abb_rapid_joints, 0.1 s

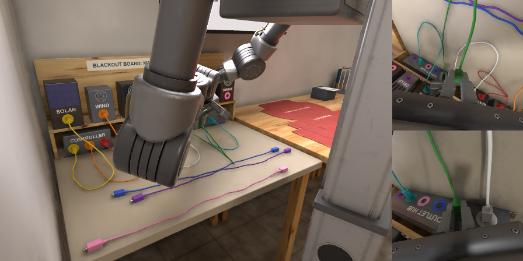R joints 34 9 -59 54 -11 -85 71, 558 -235 40, 21 -56 -80, 29 82 -50, 14. L joints 9 12 -62 112 -10 -69 62, 344 -60 155, 39 -45 -80, 32 88 -34, 14. Torso joints 917. Base. Camera -108 540 437, 56 -73 -38, -79 -61 2
T_ROB_R: MoveAbsJ [34.4,8.6,-59.1,53.9,-11.2,-85.4,71.4], vmax, fine, tool0;
T_ROB_R: g_MoveTo 13.8;
T_ROB_L: MoveAbsJ [9.0,12.5,-62.2,112.2,-9.8,-69.1,62.5], vmax, fine, tool0;
T_ROB_L: g_MoveTo 13.8;
Set_torso [917.1];
Set_base [0.0,0.0,0.0];

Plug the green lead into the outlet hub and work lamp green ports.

T_ROB_R: MoveAbsJ [34.3,9.3,-60.4,55.4,-10.6,-85.9,72.1], vmax, fine, tool0;
T_ROB_R: g_MoveTo 0.0;
T_ROB_L: MoveAbsJ [9.0,12.6,-62.3,112.2,-9.6,-69.1,62.4], vmax, fine, tool0;
T_ROB_L: g_MoveTo 0.0;
Set_base [0.8,0.0,0.0];
